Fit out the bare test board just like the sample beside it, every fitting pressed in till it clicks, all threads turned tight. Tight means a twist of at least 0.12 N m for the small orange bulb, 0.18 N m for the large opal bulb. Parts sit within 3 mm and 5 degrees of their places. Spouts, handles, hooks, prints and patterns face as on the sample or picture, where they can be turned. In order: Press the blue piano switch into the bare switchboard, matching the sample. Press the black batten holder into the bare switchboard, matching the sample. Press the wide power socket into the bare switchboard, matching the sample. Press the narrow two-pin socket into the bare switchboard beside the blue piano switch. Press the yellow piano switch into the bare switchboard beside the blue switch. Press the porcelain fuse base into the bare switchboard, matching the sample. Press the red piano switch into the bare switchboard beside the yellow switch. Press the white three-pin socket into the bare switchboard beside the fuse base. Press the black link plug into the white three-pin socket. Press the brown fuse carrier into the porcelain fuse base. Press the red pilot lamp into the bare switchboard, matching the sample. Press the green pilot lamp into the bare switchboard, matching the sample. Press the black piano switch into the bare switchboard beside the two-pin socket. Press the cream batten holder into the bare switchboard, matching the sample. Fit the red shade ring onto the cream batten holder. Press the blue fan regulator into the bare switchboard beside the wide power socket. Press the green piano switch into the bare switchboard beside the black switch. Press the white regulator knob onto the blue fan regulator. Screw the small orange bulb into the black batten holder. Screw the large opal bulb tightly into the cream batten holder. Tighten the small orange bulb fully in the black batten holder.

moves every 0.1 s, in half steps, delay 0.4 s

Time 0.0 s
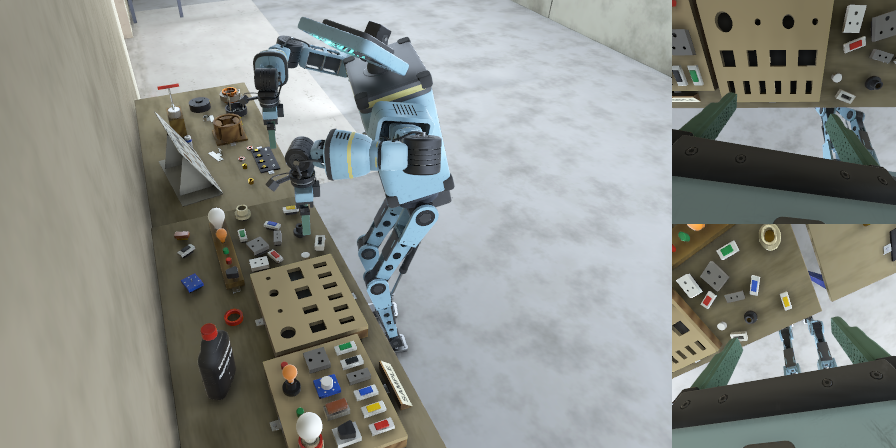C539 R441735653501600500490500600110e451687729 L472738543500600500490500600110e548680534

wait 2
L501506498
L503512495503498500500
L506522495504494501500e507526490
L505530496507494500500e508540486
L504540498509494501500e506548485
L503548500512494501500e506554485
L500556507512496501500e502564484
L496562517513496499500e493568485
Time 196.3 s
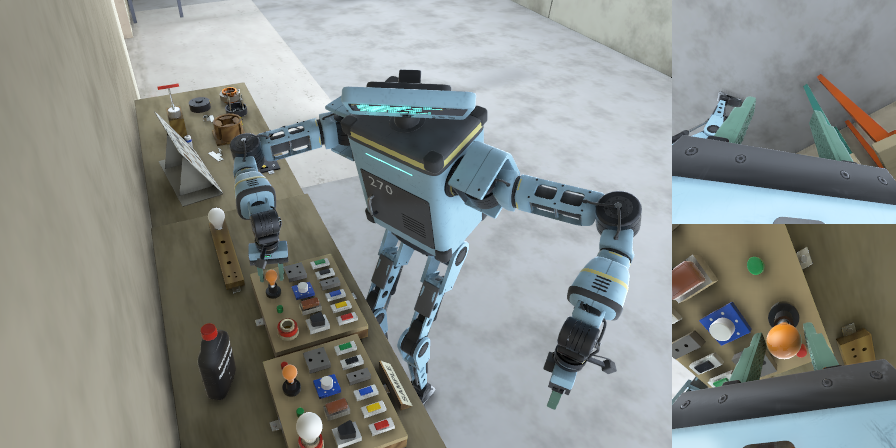C539 R444789536500600500401500490044e424722609 L626794435500600500448500414068e660701493

R500502500500528500500
R500502500500564500500
R500502500498590499500
R500502500498602499500
R500502500500608500500
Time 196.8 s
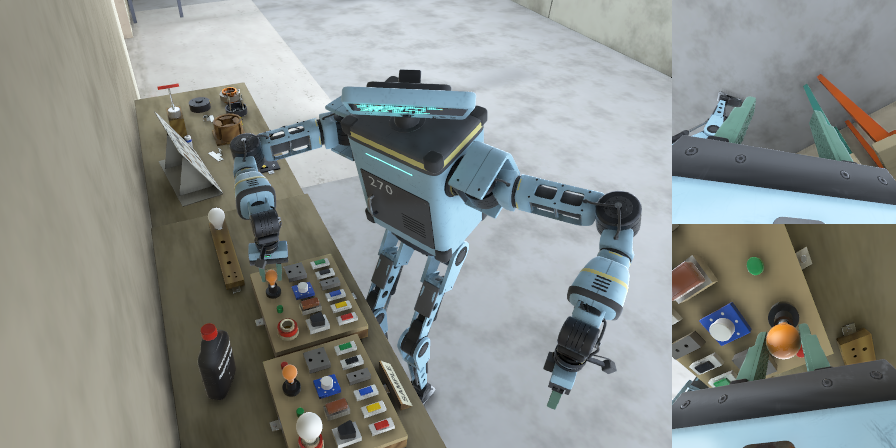C539 R444789536500600501400500498037e424722609 L626794435500600500448500414068e660701493

R500502500500608500500
R497502500500608500500
R497504500500608500500e500504503
R497504500499608502500
R497504500499610502500
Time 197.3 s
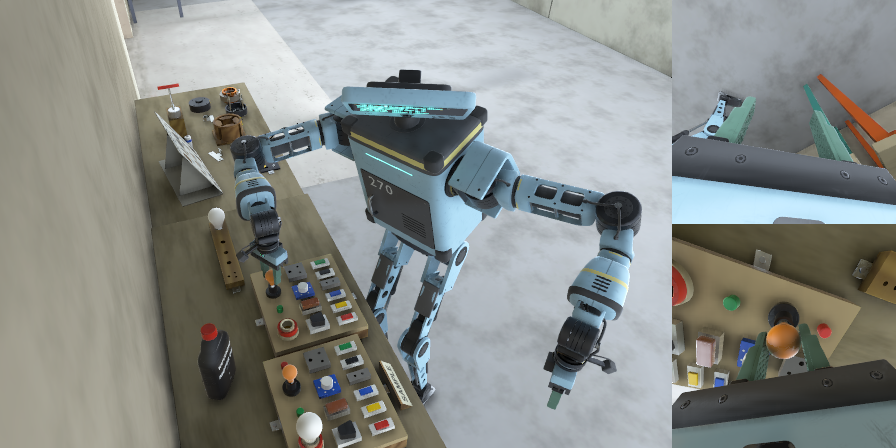C539 R445789536501600500446500584037e425725610 L626794435500600500448500414068e660701493

R497504500500608500500
R498504503498608499500
R498504503497608500500
R498504503499610502500e500506503
R498504503499608502500
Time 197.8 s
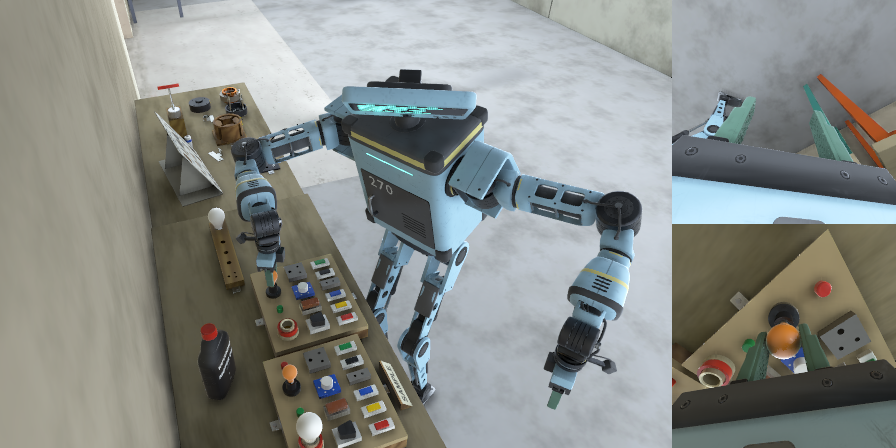C539 R445789536500600500533500595037e425727610 L626794435500600500448500414068e660701493

R498504503500608500500
R499504504500608500500
R499504504502608501500
R499504504502608501500
R501504506500608500500
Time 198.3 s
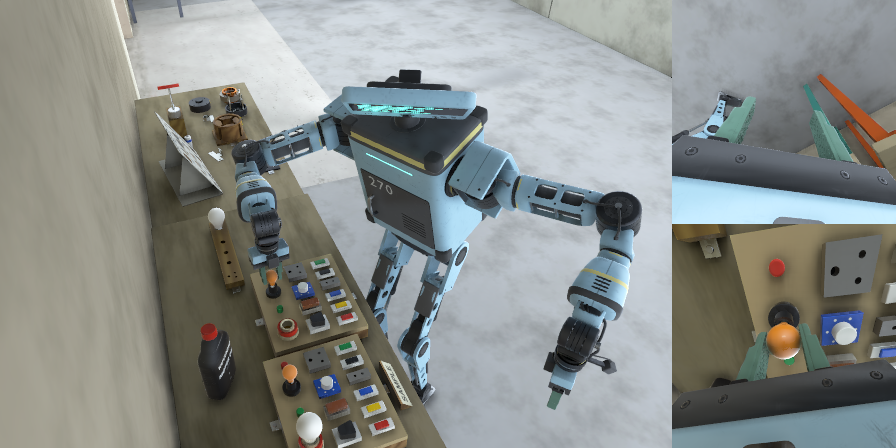C539 R444790535500600499597500523037e425729611 L626794435500600500448500414068e660701493

R501504506500610500500e502508501
R501504506500608500500
R502504504501608498500
R502504504501608498500
R502504504500608500500
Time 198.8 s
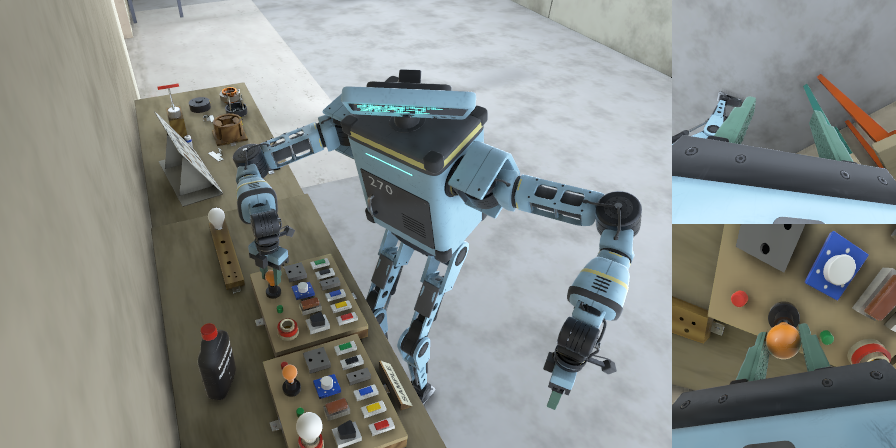C539 R444790535499600499572500430037e426732611 L626794435500600500448500414068e660701493

R502506504500608500500
R503506502500610500500
R503506502500608500500e502512501
R503506502498600499500
R503506502498588499500
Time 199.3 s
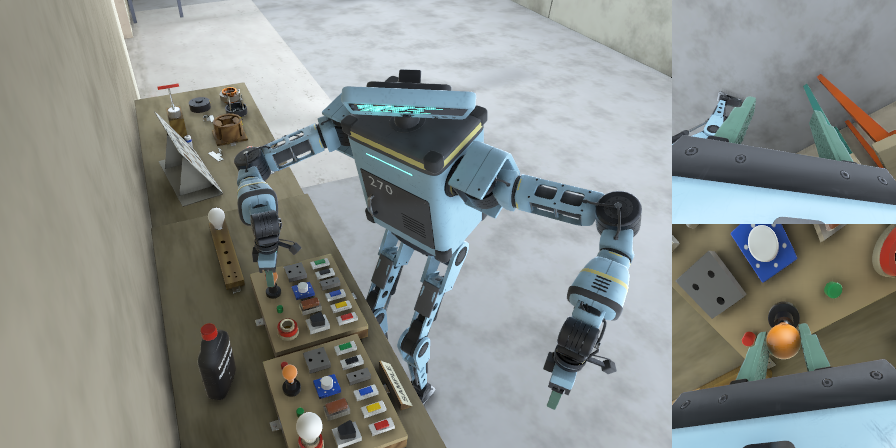C539 R444790536499600500480500402037e427736611 L626794435500600500448500414068e660701493

R502506501500558500500
R502506501500524500500
hold
hold
R500500500500500500500
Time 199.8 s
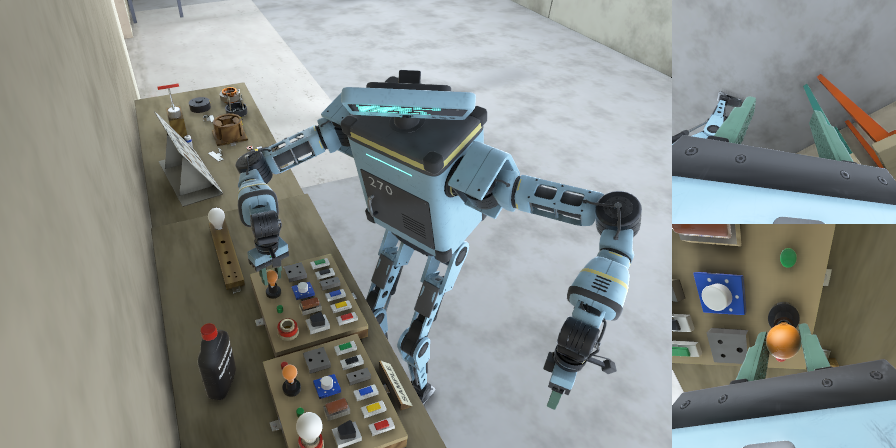C539 R444790536500600500414500448037e428739611 L626794435500600500448500414068e660701493

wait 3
R500500500500498500511
R500502500
R502504501
hold
R500502500500492500500
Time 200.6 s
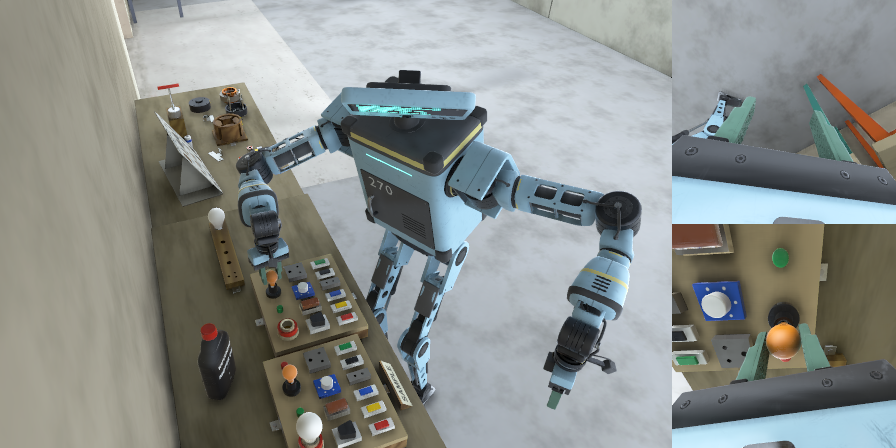C539 R444790536500600500413500451037e428739611 L626794435500600500448500414068e660701493

R500500500500464500500
R500500500500432500500
R500498500500412500500
R500498500500402500500
R500500500502400501500
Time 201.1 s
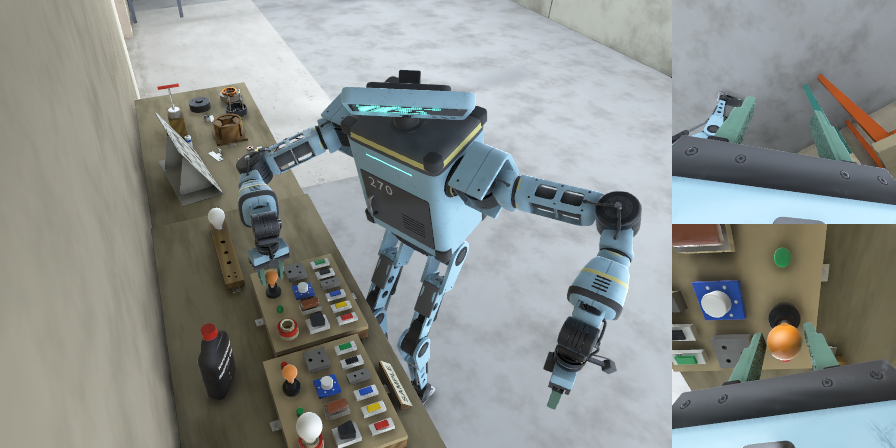C539 R444791536500600500416500446048e428739611 L626794435500600500448500414068e660701493

R500500500502400501500
R500498500500398500500
R500498500500400500500
R500500500500400500500
R498500499500398500500e496482499
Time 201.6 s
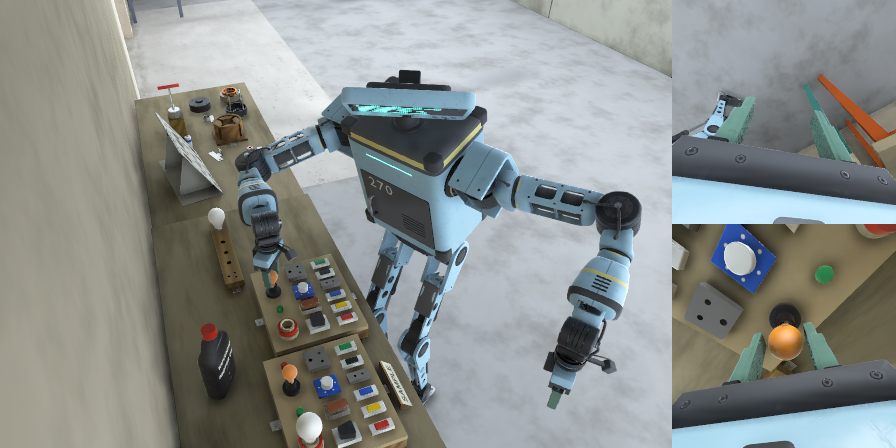C539 R444790536499600501485501401048e427736611 L626794435500600500448500414068e660701493

R498500499500398500500
R500500500502400501500
R500500500503400500500
R500498500501398498500
R500498500500398500500
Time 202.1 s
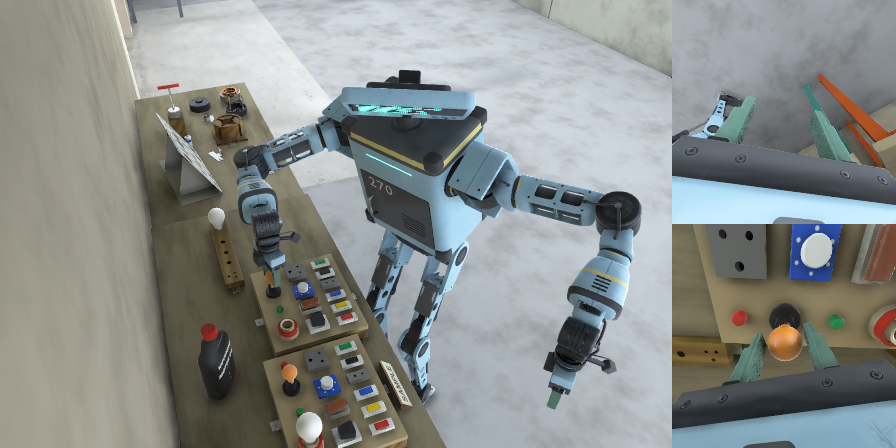C539 R444790536499600500571500430048e426732611 L626794435500600500448500414068e660701493

R500500500500398500500
R500500500500398500500
R500500500500402500500
R500500500500408500500
R500498500500424500500
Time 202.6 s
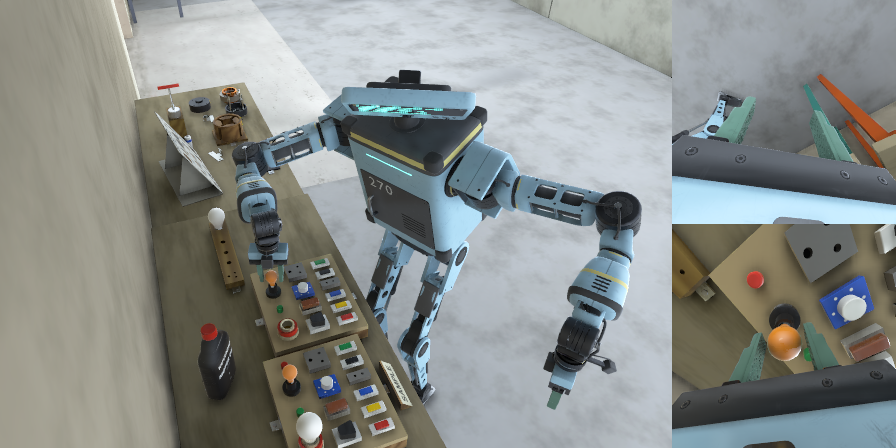C539 R444790536499600500599501516048e425730611 L626794435500600500448500414068e660701493

R500498500500456500500
hold
R500502500
R500502500500500500484
hold
